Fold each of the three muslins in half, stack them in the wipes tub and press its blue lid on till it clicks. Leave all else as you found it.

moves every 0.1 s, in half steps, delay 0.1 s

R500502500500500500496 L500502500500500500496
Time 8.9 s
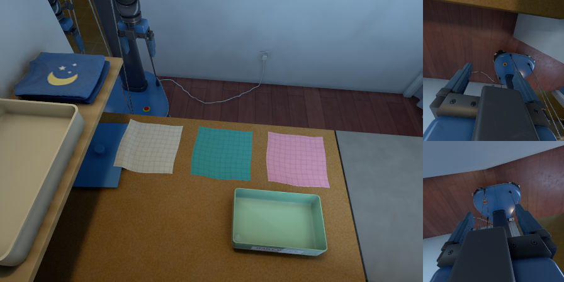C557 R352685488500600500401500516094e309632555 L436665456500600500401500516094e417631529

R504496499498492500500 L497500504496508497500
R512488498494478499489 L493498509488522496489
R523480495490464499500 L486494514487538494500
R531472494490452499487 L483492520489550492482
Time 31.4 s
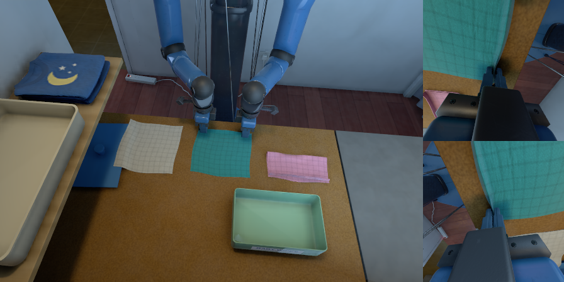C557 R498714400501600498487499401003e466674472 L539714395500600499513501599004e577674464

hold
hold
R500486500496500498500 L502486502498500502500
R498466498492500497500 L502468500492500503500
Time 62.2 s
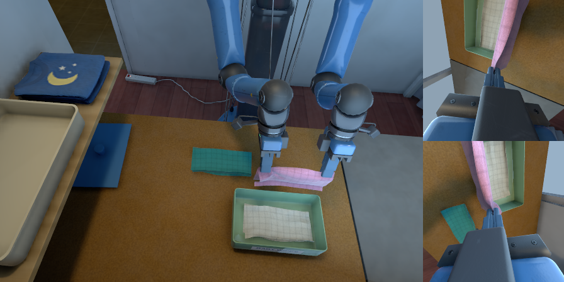C557 R542667329502594465492465407002e523657415 L585667325497593462508538592002e604662411

R473500402502500500500 L475502402508500497500
R475502404502500500500 L477504404508500497500
R478504418502500500500 L480504418508500499500
R484502435502500500500 L484504435506498499500
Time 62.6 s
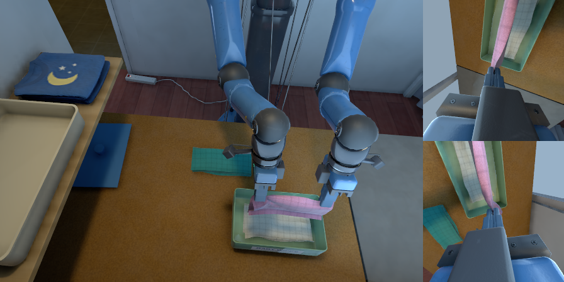C557 R536666307502595468492468405002e522645400 L579666304499595469509531595002e599647393

R492502459 L492504459506498499500
R496502478500500500500 L496504478506500497500
R499502492 L499504492
L502502498500500500500
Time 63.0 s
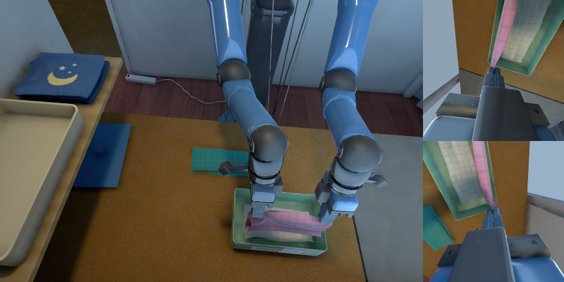C557 R534667299502595469492470405002e521636392 L577667295500596473509526596002e597636384

hold
hold
hold
hold
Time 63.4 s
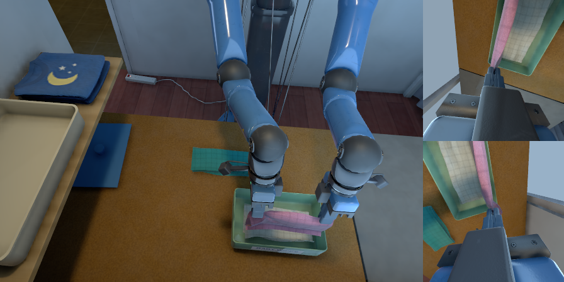C557 R534667299502595469492469405002e521635392 L577667295500596473509527596002e597636384

hold
hold
hold
hold
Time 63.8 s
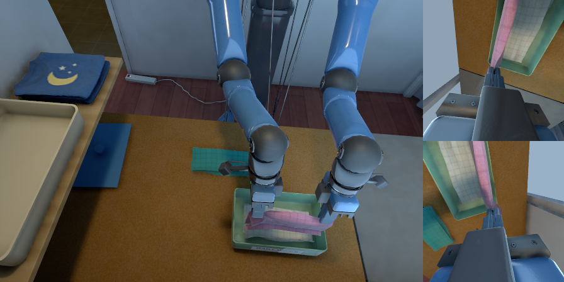C557 R534667299502595469492469405002e521635392 L577667295500596473509527596002e597636384

hold
hold
hold
hold
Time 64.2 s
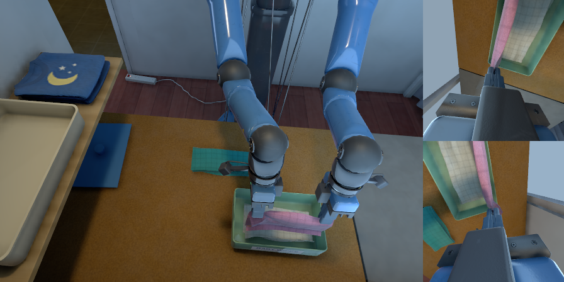C557 R534667299502595469492469405002e521635392 L577667295500596473509527596002e597636384

hold
hold
hold
hold
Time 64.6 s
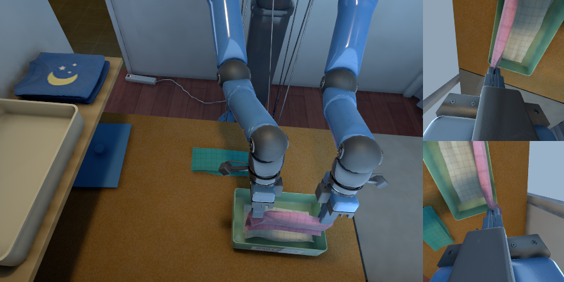C557 R534667299502595469492469405002e521635392 L577667295500596473509527596002e597636384

hold
hold
hold
hold
hold
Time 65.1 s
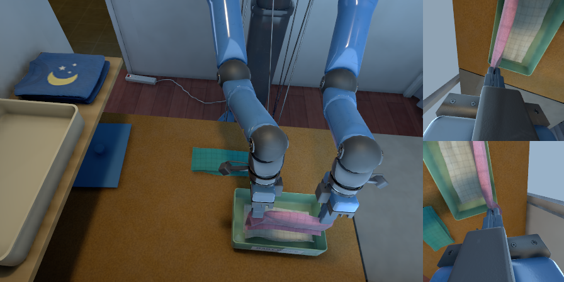C557 R534667299502595469492469405002e521635392 L577667295500596473509527596002e597636384

R500522496502500500500 L500522496502500500500
R499544490504502500500 L499544490506500499500
R496564482504502500500 L498562482506500499500
R496576478504500500500 L496574478504500500500
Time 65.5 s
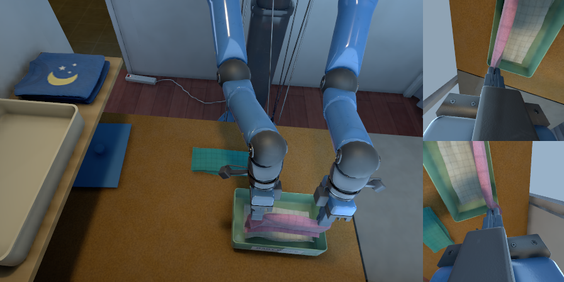C557 R534671298502596471491471405002e521634392 L577672294500597476509524597002e597635383

R496582484504500500500 L496582484504500500500
R500580496504500500500 L500580496506500499500
R502570524506500501500 L502570524506500499500
R505558550508500501500 L505558548504500502500
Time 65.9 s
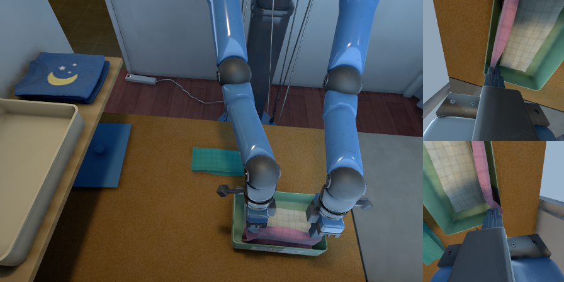C557 R533688295502597475491475404002e520631389 L576689291501598480509520598002e596630380

R506552566508500501500 L506552564504500502500
R506548568508500501500 L506548568506500499500
R504552562510500501500 L504550564506500499500
R503554552510500501500 L503554552506500499500
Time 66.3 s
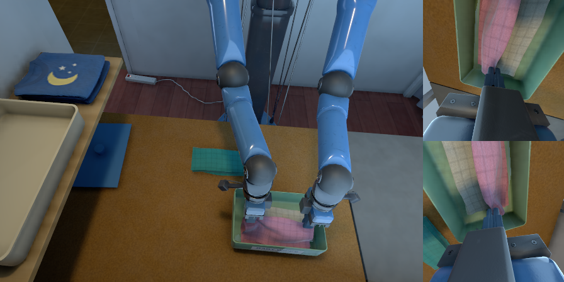C557 R534700307501598480491481402002e520642398 L577700303500599484509516598002e598643390

R504546538508500499500 L504546538506500499500
R502536524506500499515 L502534524506500499516
R501518512506500501500 L501518514506500499500
R501506506506500501500 L501504506504500500500
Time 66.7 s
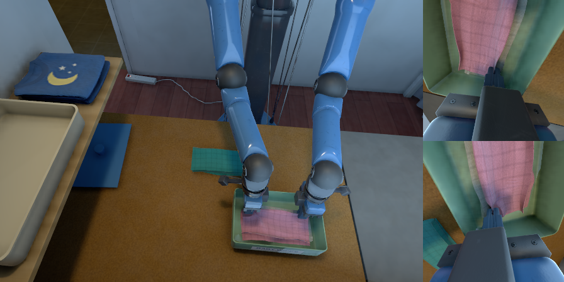C557 R535709316501599486491486401002e520648403 L578709312500599488509512599002e600650396

hold
hold
hold
hold
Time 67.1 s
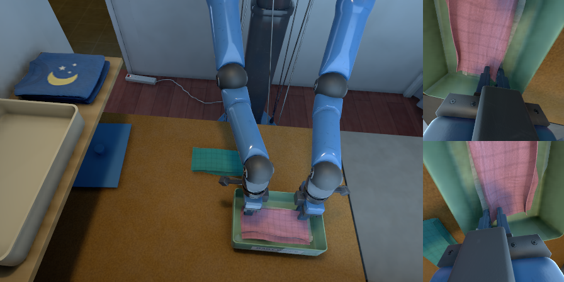C557 R535710317501599489491489401017e521647402 L578710313500599490509510599018e600650396

hold
hold
R500478500 L500480500
R500452500 L500454500
R500430500 L500430500
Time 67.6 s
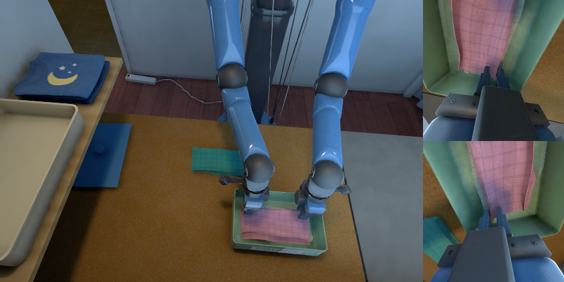C557 R535706316501599489491489401017e521647402 L578706313500599490509510599018e600650396

R498418504498502500500 L498416504500500502500
R488418519 L488418519
R476436540498500502504 L474436539500502500503
R462466562496500502500 L459468560500502500500
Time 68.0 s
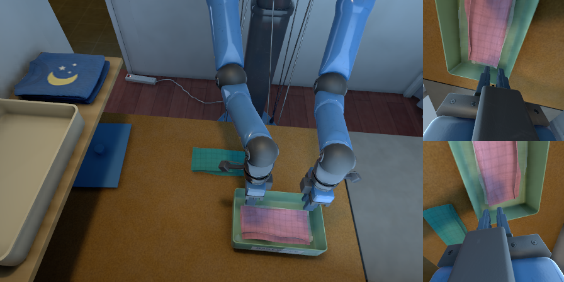C557 R533689319500599487491487401017e520648403 L576689315499599489509511599018e599649396

R449496577496502500507 L449496575500502500506
R446512584 L445510582
R448516583498502500500 L445516580500500500503
R449526581 L449526577
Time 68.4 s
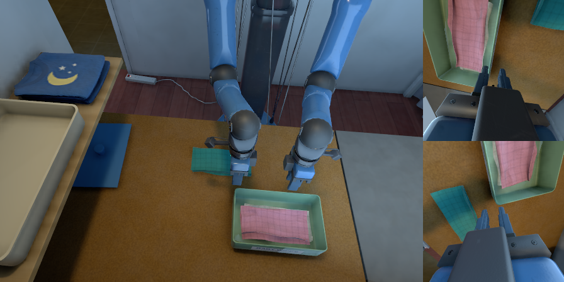C557 R523687336500599484490484402024e515659416 L565687331499599488510512599026e596656406

R451534581500500500504 L451532577502502502500
R453538579 L453536577
R453540579502502500500 L453540577502502500504
R453542579504502502500 L451540575504502500500
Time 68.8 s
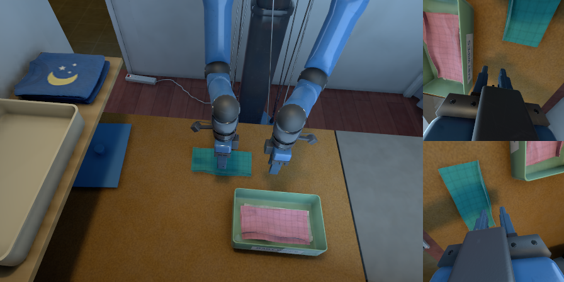C557 R512694353500599483489484402028e510668433 L555694349499599489511511599030e594663418

R453542577506502501504 L451540575
R453540575508502499500 L453538575504500500500
R457538572508502499500 L454538571504502500503
R464532562506500501500 L463532560504502500500
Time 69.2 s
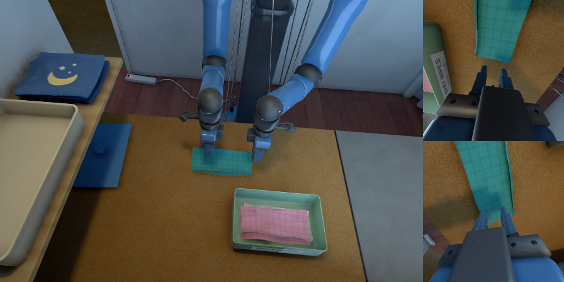C557 R502702370500599488488488401032e508673450 L544702365499600491512509599033e594667428

R472524547506500501500 L472524545
R485516528506500499500 L483516528502500500500
R493510513506500499500 L491508513504500500500
R496506504
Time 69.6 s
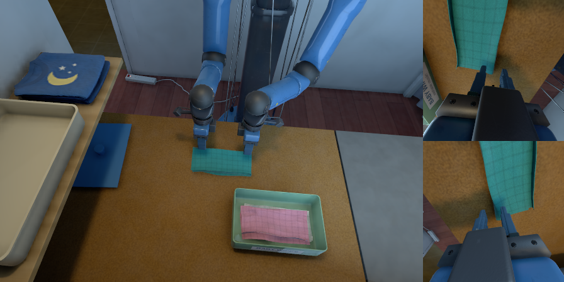C557 R497706379500600492488492401032e508674458 L539706374500600493512507599033e593668433

hold
R500502500
L500502500
hold
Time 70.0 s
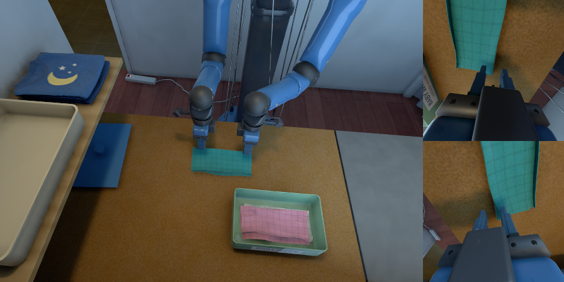C557 R497707379500600493488493401032e508674458 L538707374500600494512506599033e593668432

hold
R491506491502496502500 L495506494500496502500
R485512485502492502500 L491512491502490502500
R487522487502492500500 L493524491502490500500
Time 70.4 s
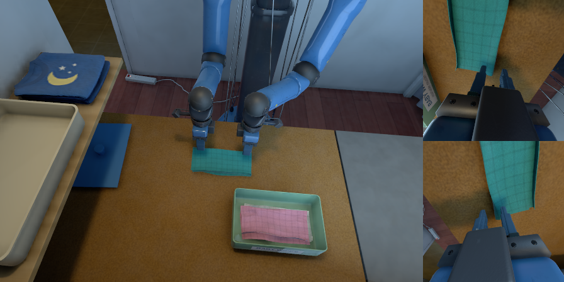C557 R495707378499600494490494401032e508674457 L538707373499600494510506599033e593668432

R493532493502494500500 L495532494
R498528496 L498528498500498500500
R500522500 L500522500
R500516500500500500500 L500516502
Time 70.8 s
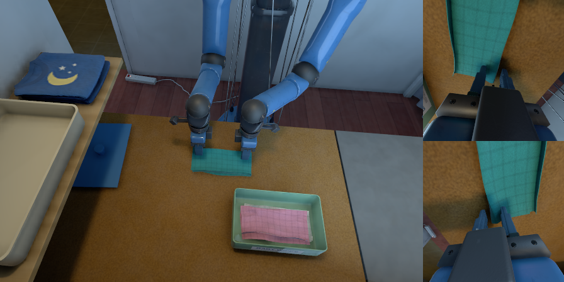C557 R494713376500600495493495400032e507674456 L537713372500600495506505600033e592667431

R500510500 L500512502
R500506500
hold
R500506500502500500500
R500506500502500500467 L500506500502500500466
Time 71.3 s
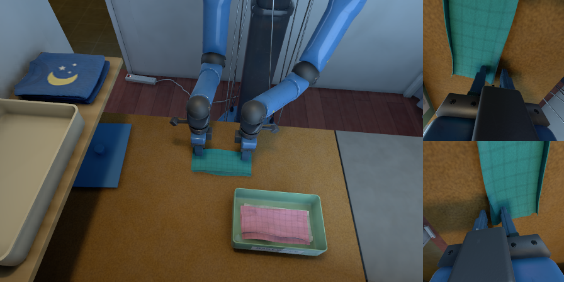C557 R494714376500600495493495400032e507674456 L537714372500600495506505600033e592667431

hold
hold
hold
hold
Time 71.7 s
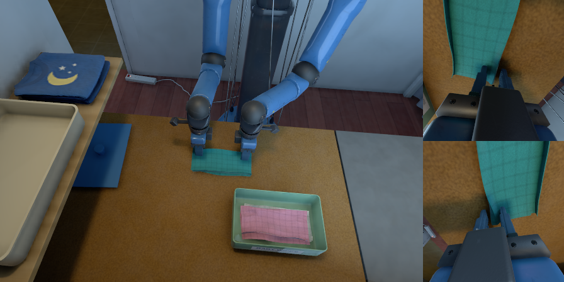C557 R494714376499600495494495400022e507674456 L537714372500600495506505600023e592667431

hold
hold
hold
hold
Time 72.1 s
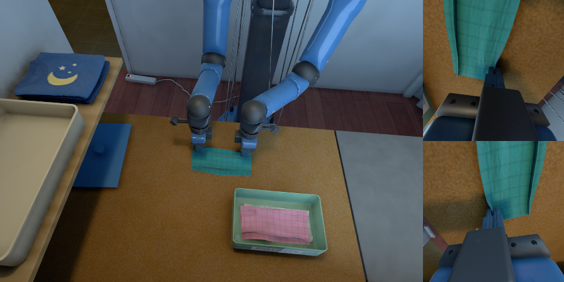C557 R494713376499600495494495400005e507674455 L537714372500600495506505600002e592667431

hold
R498490498498500500500 L500486496
R498470496494500501500 L499466492
R500476496 L499472492
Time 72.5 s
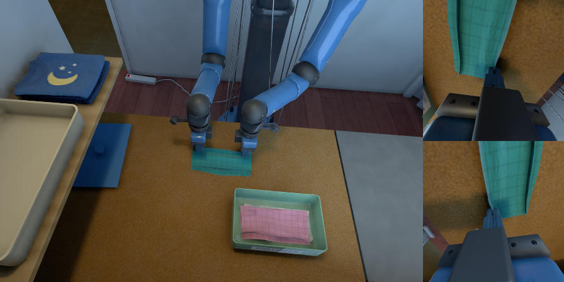C557 R494711376499600493494493400003e507674456 L537711372500600495506505600002e592667431

hold
hold
hold
hold
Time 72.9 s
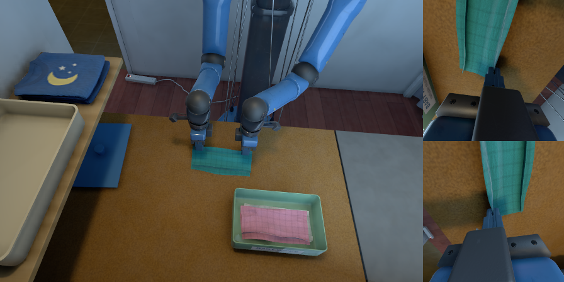C557 R494709375499600492494492401003e507674455 L537709371500600496506504600002e591667430

R503476488490500501500 L505476489490500503500
R507448473480500502500 L510448477482500506500
R513428465478500502500 L513428467480500504500
R518418456478500502500 L518420460480500504500
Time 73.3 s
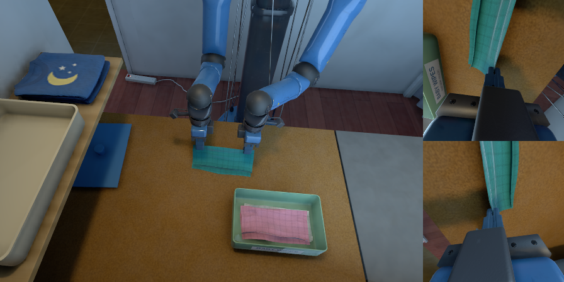C557 R495701372498599483494483402003e507674455 L538701367497599487506513599002e592667430

R525420449480500502500 L528420451480502504500
R535426444480500502500 L537426444482502504500
R546438439484502500500 L546438439484502502500
R556448436486502499500 L556448438486502501500
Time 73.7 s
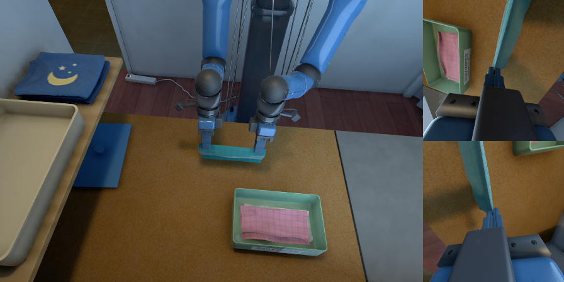C557 R502683360497595468494468405003e507672447 L545683356494596473507527596002e592666427

R562454436488502501500 L562454436486500501500
R564456436492502501500 L566456435488500501500
R564458434494500499500 L564460434490502501500
R560462432496500498500 L560462430492502499500
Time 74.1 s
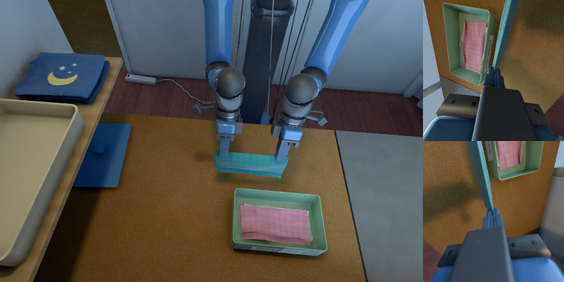C557 R515673346496592462492461408003e511668433 L558673342492593465507536593002e595664421

R553472423500500498500 L555470422498500498500
R546480415504500498500 L546480415502500498500
R535490408506500497500 L535492408506500495500
R527498403506500499500 L527500403506500495500
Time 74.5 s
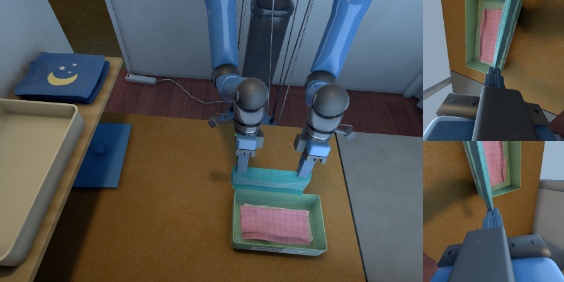C557 R527666328497593463492463408003e517659417 L570667325493593465508536593002e597659409

R521504402506500499500 L523502401506500497500
R519504406506500497500 L521504406506498497500
R516504418504500498500 L517504420506498497500
R510504437502500498500 L512502439506498497500
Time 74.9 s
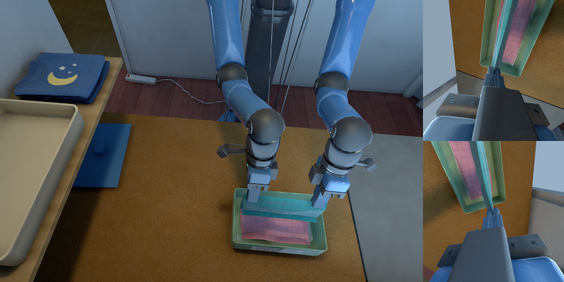C557 R532667307498595468491468406003e520645400 L575667303496595470508530595002e597646393

R506502459502500498500 L508502459506500497500
R502502478502500498500 L504502480506500497500
R499502492 L501502492
hold
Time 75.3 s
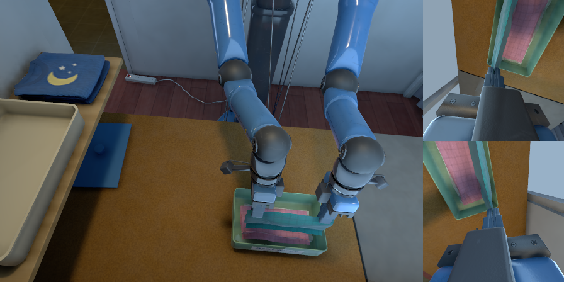C557 R534667299499595470491470405003e521635392 L576667295497597475509525596002e597636384

hold
hold
hold
hold
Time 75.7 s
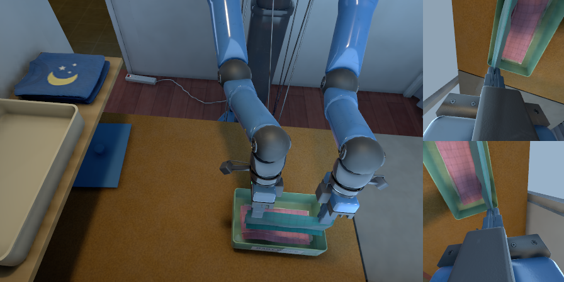C557 R533667299500595470491470405003e521635392 L576667295497597475509525596002e597635384

hold
hold
R500502500
hold
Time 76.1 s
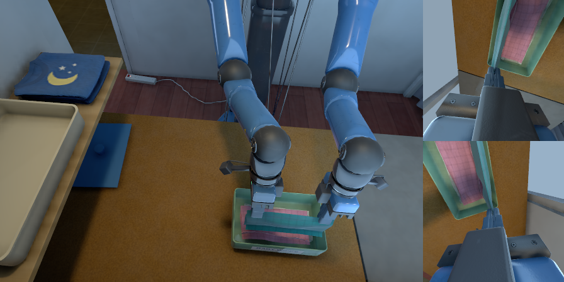C557 R533667299500595470491470405003e521635392 L576667295497597475509525596002e597635384

hold
hold
hold
hold
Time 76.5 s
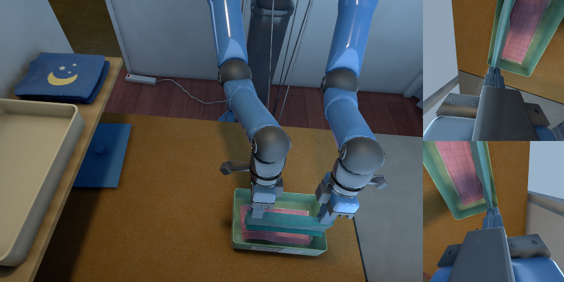C557 R533667299499595470491470405003e521635392 L576667295498597475509525596002e597635384

R499522494502500500500 L500520496502500500500
R499544488504500500500 L499542490504500498500
R496562482506500499500 L498562482506500497500
R496574480 L498574478506500499500
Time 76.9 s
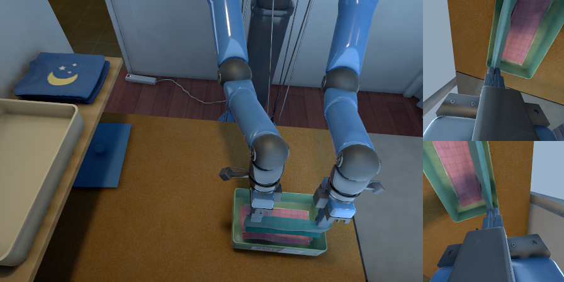C557 R533673297500596472491472404003e521634391 L576673294498597477509523597002e597634383

R499578486504498498500 L498580484504500500500
R500578498504498498500 L500576498504500500500
R502566524506500499500 L502566526504500500500
R505556552508500501500 L505556550504500500500
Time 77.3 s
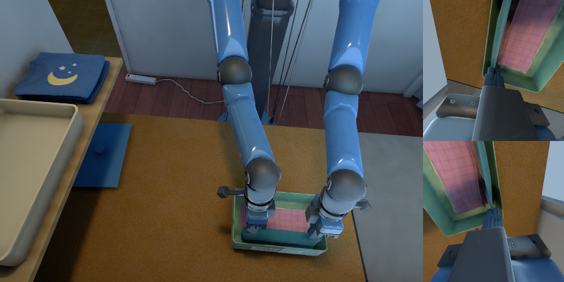C557 R533690295501597476491476403003e520630389 L576690292499598481509519598002e597630380

R506550566508500501500 L506552566506500499500
R506548568508500501500 L506548568506500499500
R506550560510500499500 L506550560506500497500
R503554550510500499500 L505552550506500497500
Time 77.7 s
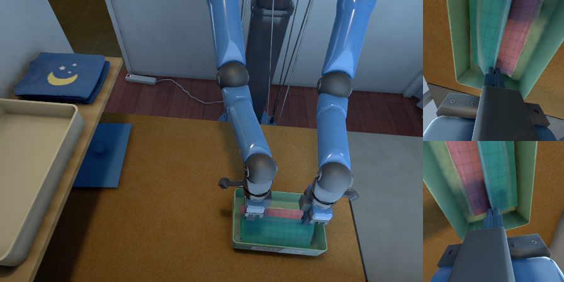C557 R534700309500598482492482402003e521642397 L577701305499599485509515598002e599644390

R501546536508500501500 L503546536506500499500
R502534526506500501515 L502534524506500499516
R501516514506500499500 L501518514504500500500
R501506506506500499500 L501506506504500500500
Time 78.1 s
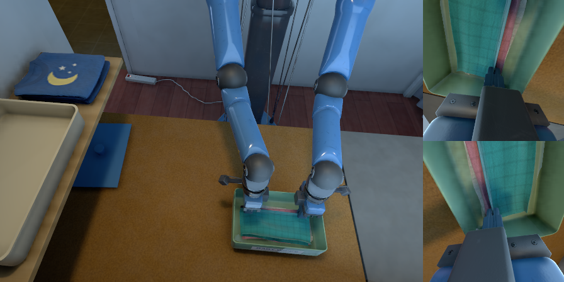C557 R535709316500599487491487401003e520647402 L578709312500599489509511599002e599650396

hold
hold
hold
L500500500
hold
